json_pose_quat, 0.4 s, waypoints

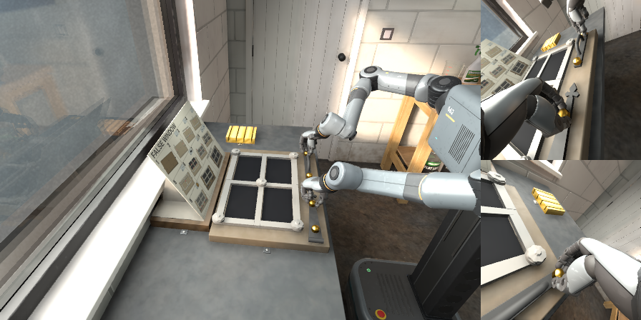R 552 -226 27, 0 -1 -100, 50 -86 1, 17, tips 18 30 124, 25 65 125, 6 64 125, -14 43 56. L 550 101 26, 0 0 -100, -65 76 0, 16, tips 21 -31 123, 25 -64 125, 6 -63 123, -14 -43 57. Base. Camera 704 862 718, 12 -81 -57, -99 -13 -1
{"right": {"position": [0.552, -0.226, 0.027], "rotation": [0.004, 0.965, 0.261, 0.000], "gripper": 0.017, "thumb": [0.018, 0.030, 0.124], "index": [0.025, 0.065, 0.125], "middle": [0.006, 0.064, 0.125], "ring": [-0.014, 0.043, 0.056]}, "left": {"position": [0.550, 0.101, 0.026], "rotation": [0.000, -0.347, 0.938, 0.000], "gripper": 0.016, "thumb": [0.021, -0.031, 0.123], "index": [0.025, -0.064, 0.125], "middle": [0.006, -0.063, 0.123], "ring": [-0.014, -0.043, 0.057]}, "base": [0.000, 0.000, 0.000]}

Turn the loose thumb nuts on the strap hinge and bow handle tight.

{"right": {"position": [0.549, -0.228, 0.026], "rotation": [0.001, 0.910, 0.415, -0.002], "gripper": 0.023, "thumb": [0.018, 0.027, 0.124], "index": [0.025, 0.068, 0.125], "middle": [0.006, 0.067, 0.124], "ring": [-0.013, 0.043, 0.056]}, "left": {"position": [0.549, 0.100, 0.026], "rotation": [0.000, -0.484, 0.875, 0.000], "gripper": 0.021, "thumb": [0.021, -0.028, 0.123], "index": [0.025, -0.068, 0.125], "middle": [0.006, -0.065, 0.124], "ring": [-0.013, -0.043, 0.057]}}
